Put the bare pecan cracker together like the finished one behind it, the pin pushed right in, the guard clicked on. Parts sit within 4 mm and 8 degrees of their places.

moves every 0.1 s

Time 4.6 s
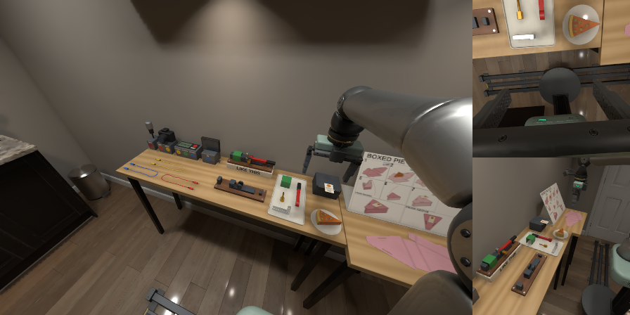C537 R574591344500600500594500466110e551526256

R500500500500500500460
R499507502500505500460
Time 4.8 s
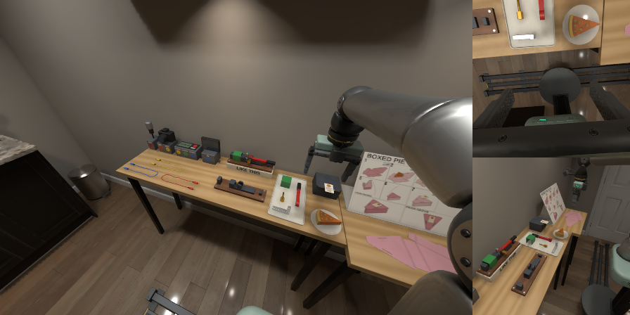C537 R574591344500600500593500465086e551526256

R496518506500513500460
R493532510500523500473
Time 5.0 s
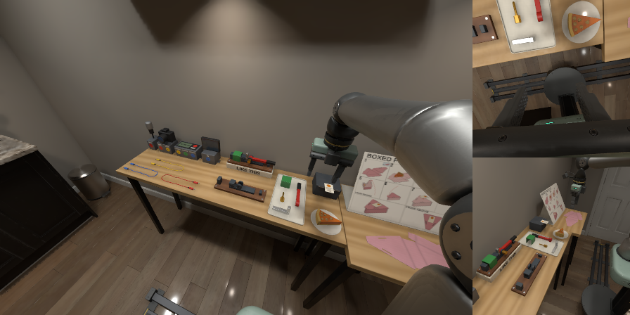C537 R573596346500600500588500453049e551527258

R491542514500531500500
R491548515500535500500
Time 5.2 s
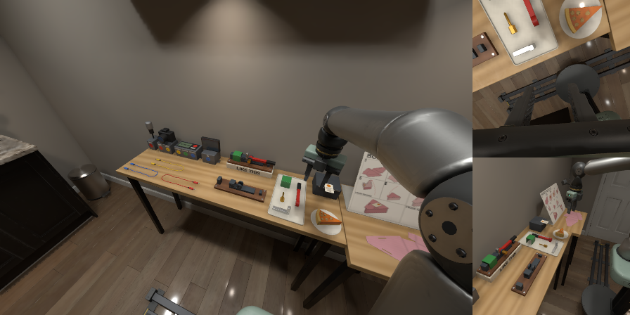C537 R571607349500600500573500432044e551527262

R491550516500536500500
R490549516501536500500
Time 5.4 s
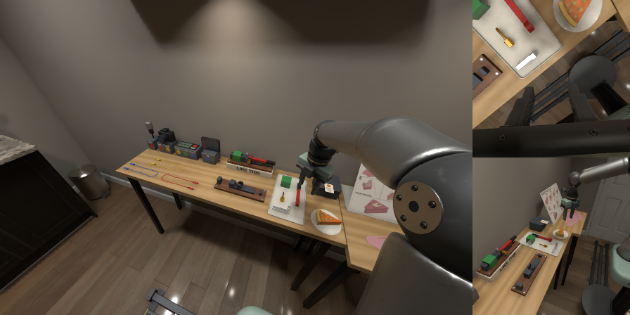C537 R569615351500600499557500418044e551529267

R489549516501536500500
R490548515500536500500
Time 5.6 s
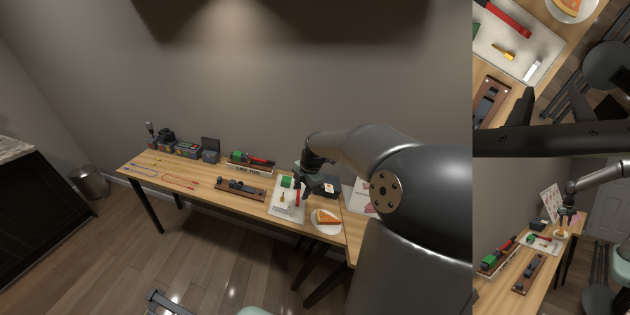C537 R567626355500600500533500406044e550531274

R490548515500536500500
R490547515501535500500
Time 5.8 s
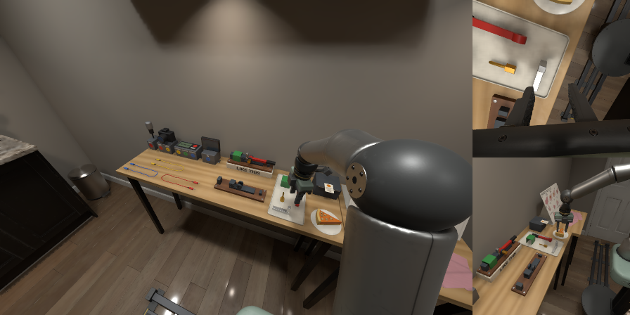C537 R564637358500600499505499400044e549534281

R491544514501533500500
R493535511500526500500
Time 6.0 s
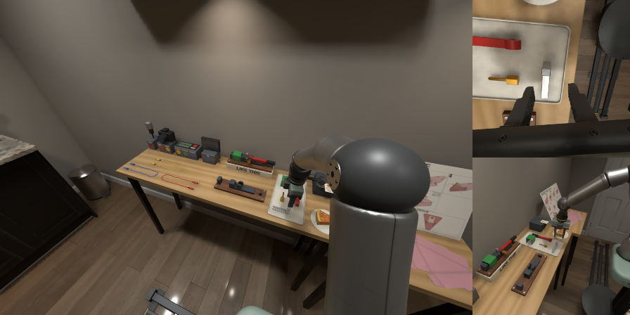C537 R562649362500600499475499403044e547538288

R496523508500517500500
R497512504501509500500
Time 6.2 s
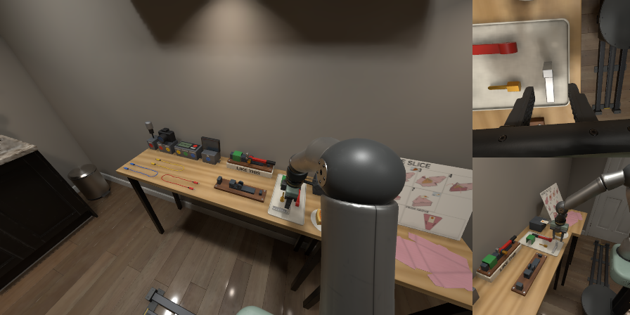C537 R561653363500600500465499406044e546540292

R499504501501504500500
hold
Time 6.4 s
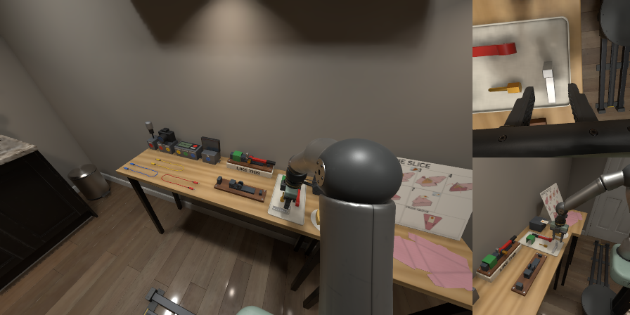C537 R561654364500600500463500407044e546541293

hold
R506505499
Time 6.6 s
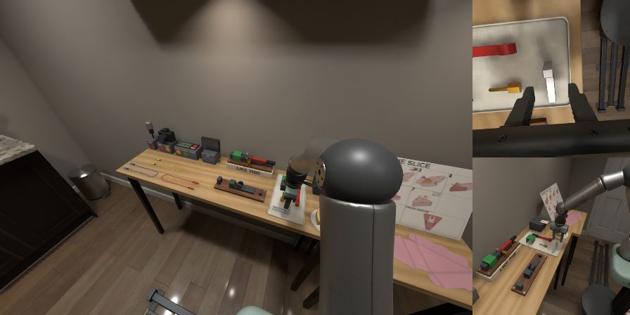C537 R561654364500600500463500407044e546541293

R511512498500499500500
R511517498
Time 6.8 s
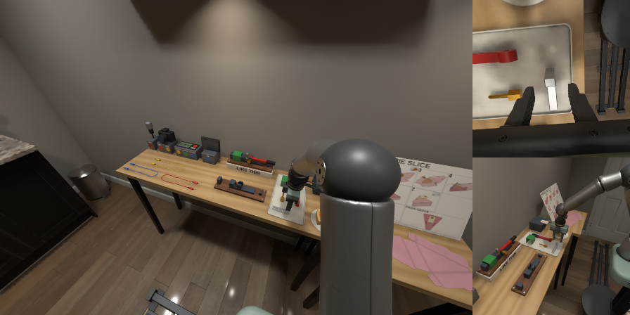C537 R564657363500600500463500407044e547542294

R507519498
R504517499
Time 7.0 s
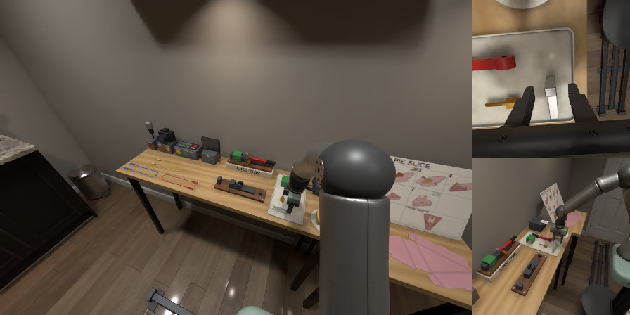C537 R565662363500600500463500407044e548543296

R502512500
R500506500
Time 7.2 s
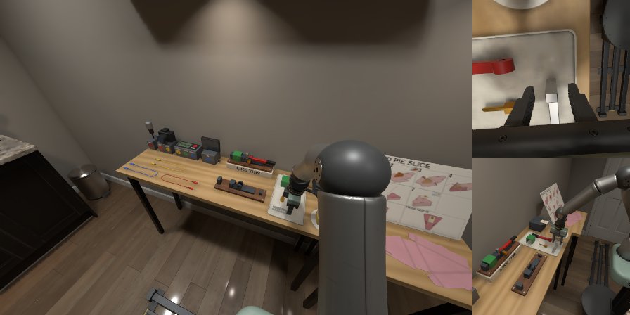C537 R566664363500600500463500407044e548544298

hold
hold
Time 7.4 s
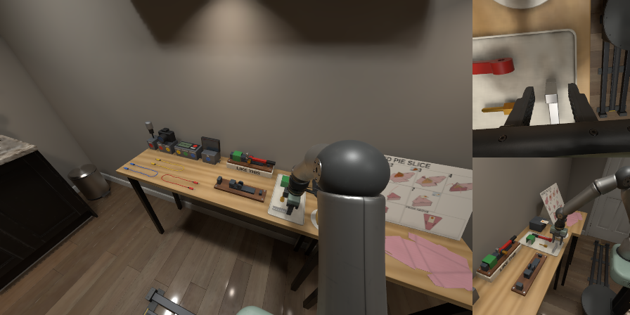C537 R566664363500600500463500407044e548544298

R500500500500500500463
hold
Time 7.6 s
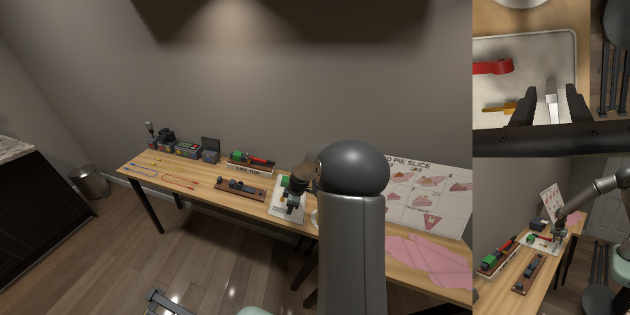C537 R566664363500600500463500407023e548544298

hold
hold
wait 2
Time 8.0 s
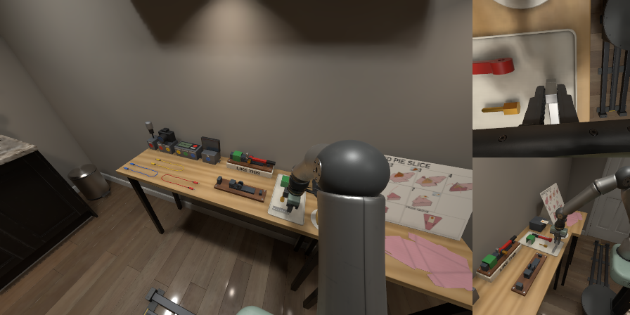C537 R566664363500600500463500407015e548545298

R498489501
R495477503
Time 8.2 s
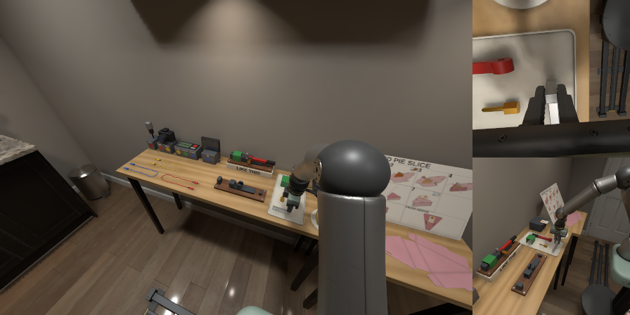C537 R565662363500600500463500407015e548544297

R486469510501500499500
R477468518502500499500
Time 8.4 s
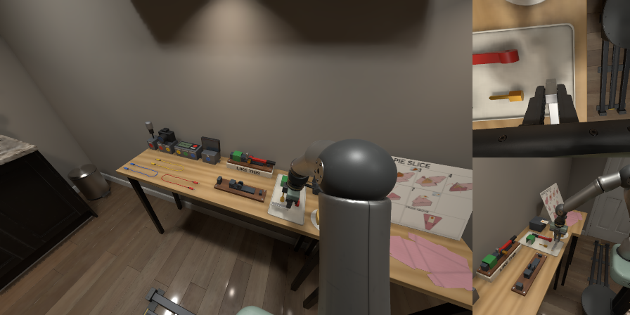C537 R563656365500600501463501407015e546542294

R467478525504499499500
R462489529505499499500
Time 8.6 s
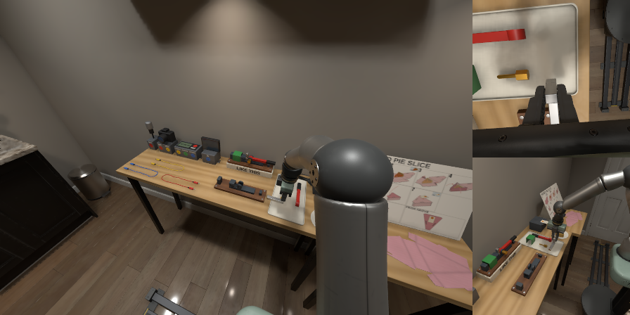C537 R556650370501600503464504407015e543542294

R459495531504499498500
R459497530504499498500
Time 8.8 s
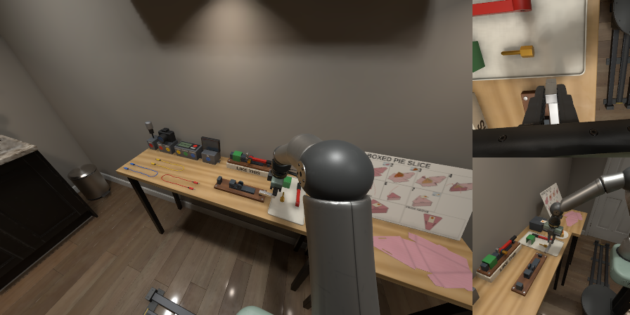C537 R547649377503600506465507407015e539544296

R459498530505500499500
R460497530505500499500
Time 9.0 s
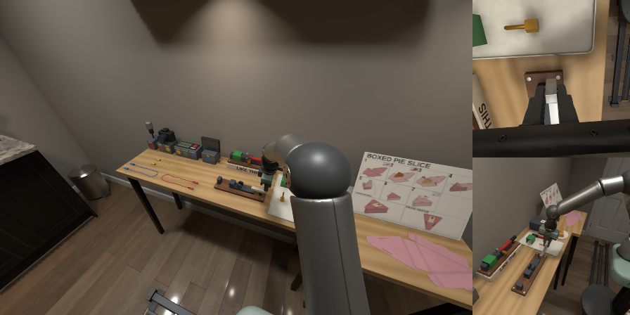C537 R537649384504599510465511407015e534546299

R463497528505499499500
R467498525504499499500
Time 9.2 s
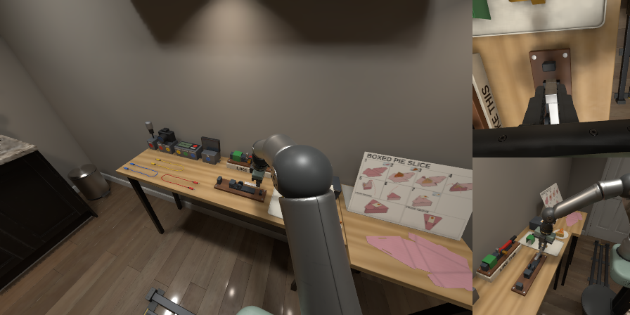C537 R529648390505599513466514407015e530549301

R476498518503500499500
R485499511
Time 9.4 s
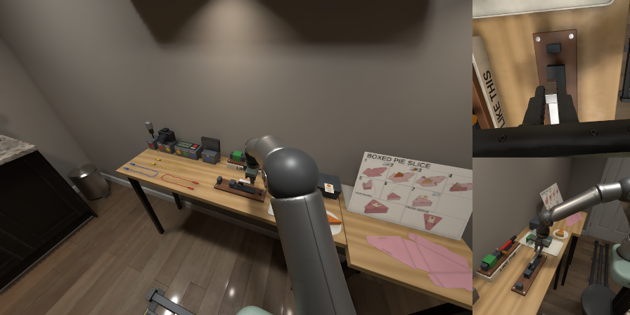C537 R523648394506599515466516407015e527552303

R493499505
R498499502
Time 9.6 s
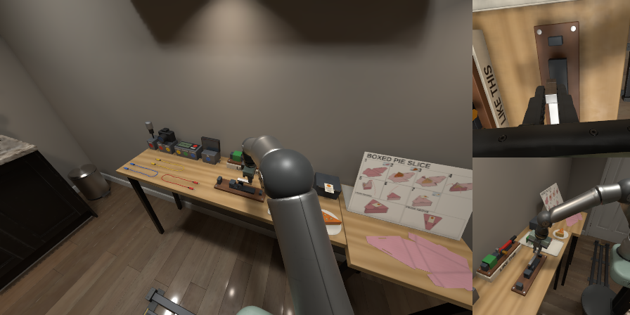C537 R521648396506599516466517408015e526553304

R500499500501499500500
hold
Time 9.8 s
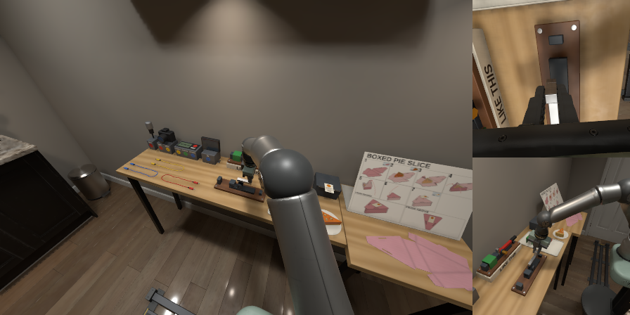C537 R521648396506598516466517408015e526553304

R500499500
hold
hold
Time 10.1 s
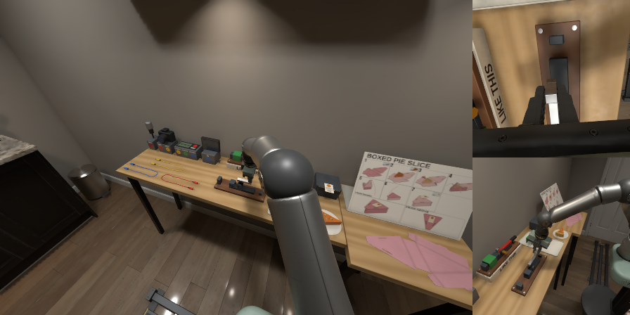C537 R521648396506598516466518407015e526553304

R499503498
R498506496
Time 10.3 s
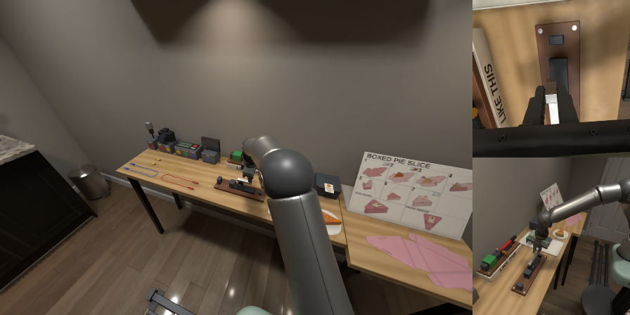C537 R521648395506598516466518407015e526553304

R498506495
R499505496499500501500
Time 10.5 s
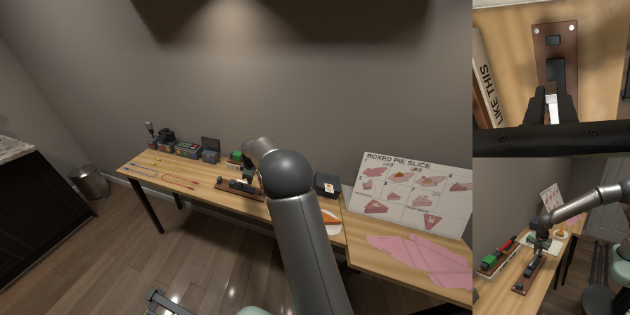C537 R521650394506598516467518407015e525553304

R500507499496500502500
R501510502493500503500
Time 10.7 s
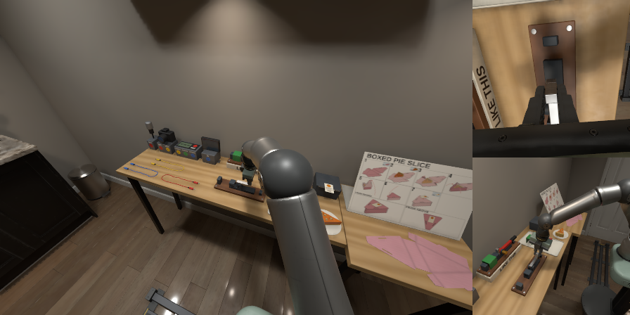C537 R521651394505599514466515407015e526554305

R500513503490500503500
R499514504489500503500
